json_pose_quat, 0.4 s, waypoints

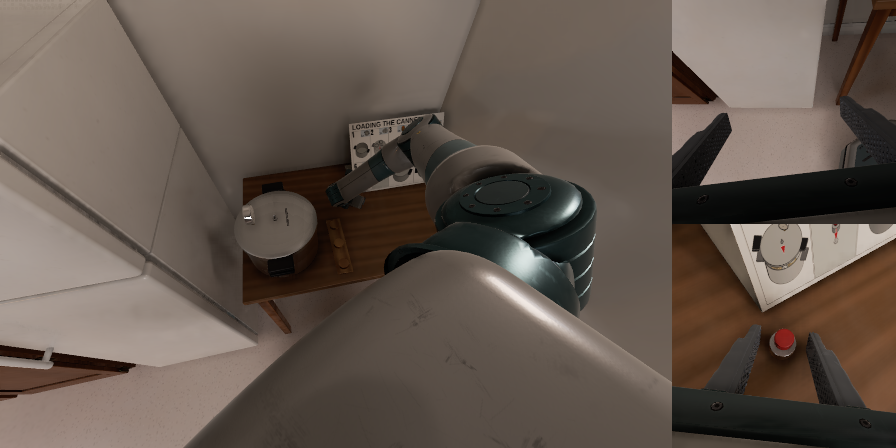R 544 -606 792, 18 -62 -76, -96 -28 0, 54. L 315 373 921, 61 -27 -75, -40 -92 0, 128. Base. Head -44 56. Camera 104 -52 1634, 40 -39 -83, -70 -71 0
{"right": {"position": [0.544, -0.606, 0.792], "rotation": [0.205, 0.753, -0.562, 0.275], "gripper": 0.054}, "left": {"position": [0.315, 0.373, 0.921], "rotation": [0.072, 0.914, -0.193, 0.349], "gripper": 0.128}, "base": [0.000, 0.000, 0.000], "head": [-0.775, 0.974]}

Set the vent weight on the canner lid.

{"right": {"position": [0.545, -0.608, 0.779], "rotation": [0.202, 0.750, -0.567, 0.274]}, "left": {"position": [0.315, 0.374, 0.920], "rotation": [0.072, 0.914, -0.192, 0.350]}}
